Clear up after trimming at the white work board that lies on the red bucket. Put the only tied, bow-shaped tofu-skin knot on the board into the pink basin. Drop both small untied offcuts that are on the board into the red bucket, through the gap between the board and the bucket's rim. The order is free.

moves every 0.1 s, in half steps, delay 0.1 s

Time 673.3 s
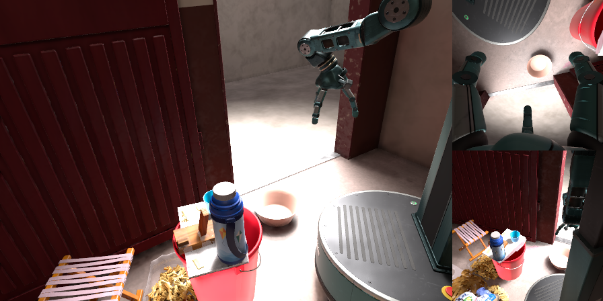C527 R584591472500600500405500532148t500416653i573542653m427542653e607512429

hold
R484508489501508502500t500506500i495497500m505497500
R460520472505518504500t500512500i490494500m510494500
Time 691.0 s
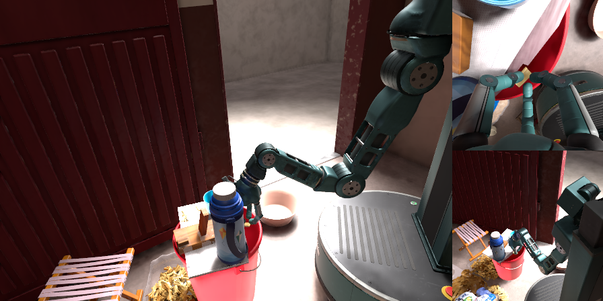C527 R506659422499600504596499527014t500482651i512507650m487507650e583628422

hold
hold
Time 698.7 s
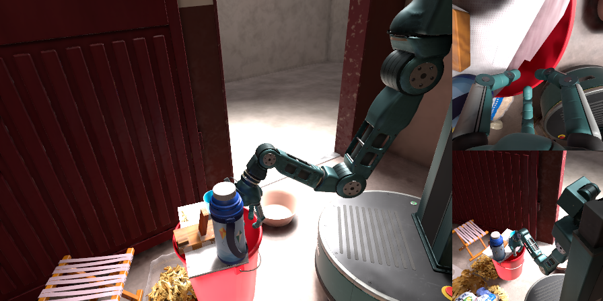C527 R507660420500600498597500523031t500476653i521512652m479512653e584628423

hold
R490470503t500495500i505503501m495503500
R476442507t500491500i508505501m492505500
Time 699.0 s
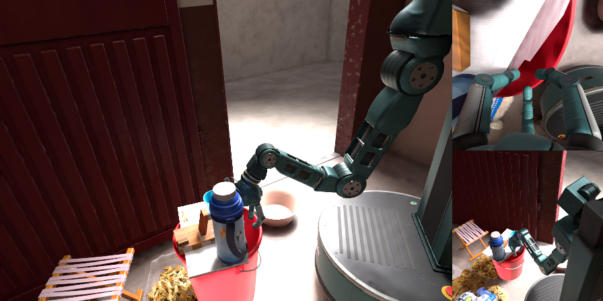C527 R507660420500600498597500523032t500476653i521512652m479512653e584628423

R450426514i507504500
R432428519
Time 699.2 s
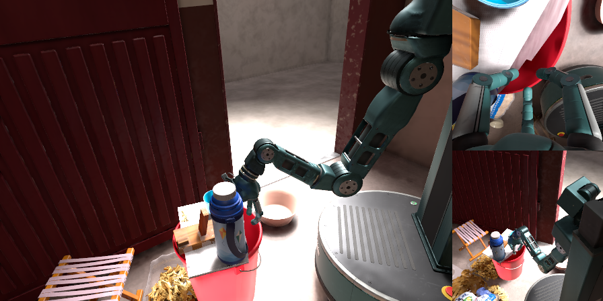C527 R504654421500600498597501523040t500471653i524514653m476514653e580627423

R421428524
R419428525
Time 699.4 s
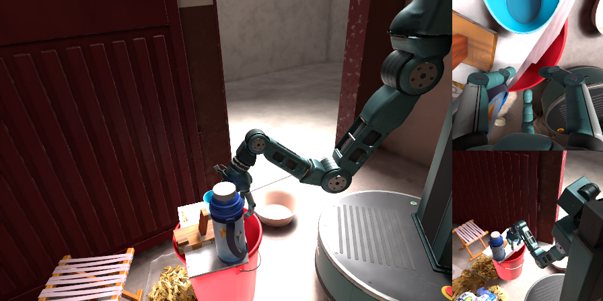C527 R497646423500600498597500523049t500467653i528516652m472516653e571622424

R417428524
R417430524
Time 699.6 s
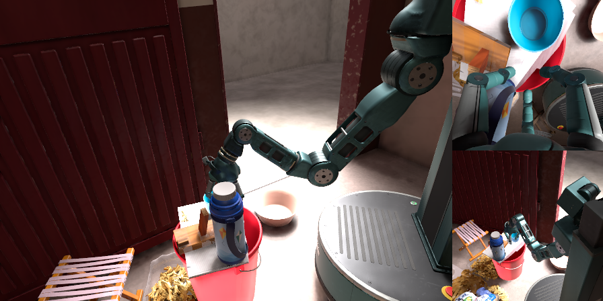C527 R489639425501600498597500523050t500467653i528516652m471517653e562616426

R417432524
R417432524
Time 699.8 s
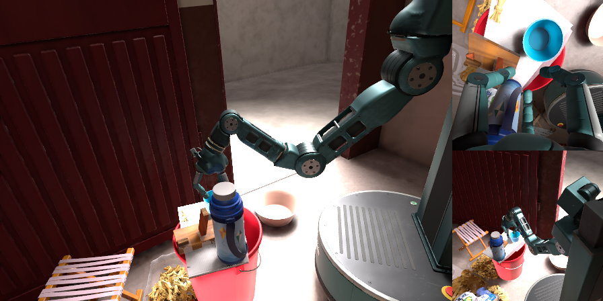C527 R480631428501600498597500523050t500467653i528516652m471517653e553608427

R417430524
R419432525
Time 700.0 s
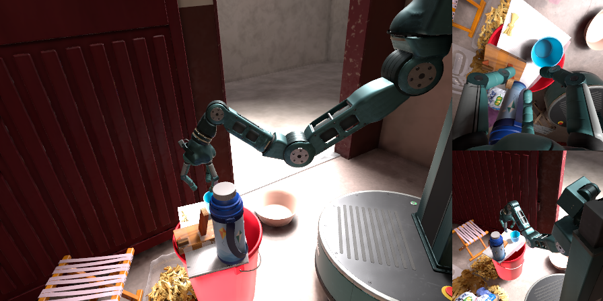C527 R471624430501600498597500523050t500467653i528516652m471517653e545598429

R425440523
R435448520501502502500
